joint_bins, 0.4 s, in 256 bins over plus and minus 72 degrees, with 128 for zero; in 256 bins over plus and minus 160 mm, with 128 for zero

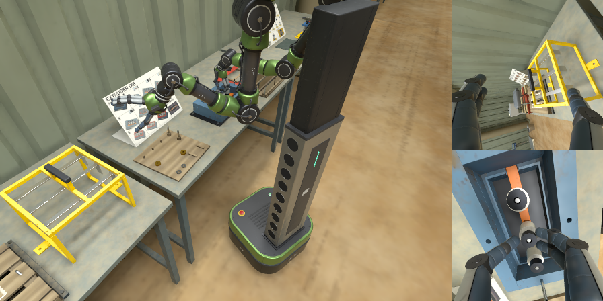R joints -23 17 74 -9 -55 -166, 591 -18 971, -5 -1 -100, -98 -20 5, 25, tips 0 -22 145, 12 21 146, -12 21 146. L joints 68 -5 135 0 -100 0, 261 664 1246, 36 87 -34, -13 -32 -94, 126, tips 0 75 145, 12 -74 147, -12 -74 147. Torso joints 833. Base. Camera -625 867 1846, 58 -44 -68, -60 -80 1

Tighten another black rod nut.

127 128 128 124 127 135 32 128 132 128 128 126 128 128 124 128 128 128 128 128 128 128 255 128 128 128 128 128 128 128 128 128 128 128 128 128
